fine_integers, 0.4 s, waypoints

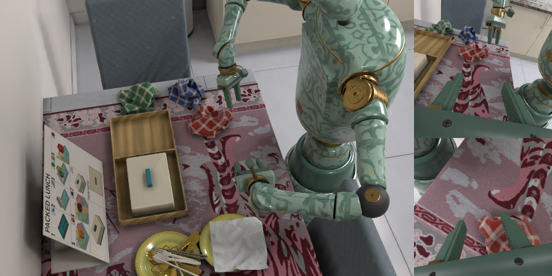R 363 -138 120, -11 42 -90, 69 68 24, 54. L 412 258 267, 0 -91 -42, -100 0 0, 60. Base. Camera 697 1174 1629, -10 -61 -79, -98 19 -1
36262,-13849,11997,-10296,-26334,-5280,5424,41189,25829,26697,15249,-15228,9704,6043,0,0,0

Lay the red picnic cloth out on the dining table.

36659,-16897,10532,-15151,-21974,-6187,5124,41195,25848,26691,15248,-15228,9705,6043,0,-2,0
